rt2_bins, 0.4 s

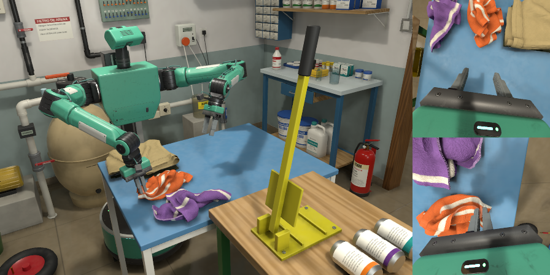R 736 -166 876, 3 13 -99, 13 -98 -13, 7. L 634 194 1000, 17 -41 -90, -98 0 -18, 60. Base. Camera 1854 -438 1586, -81 41 -41, 47 88 -5

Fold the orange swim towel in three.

0 133 150 176 126 106 122 245 128 128 128 128 128 128 117 128 128 128
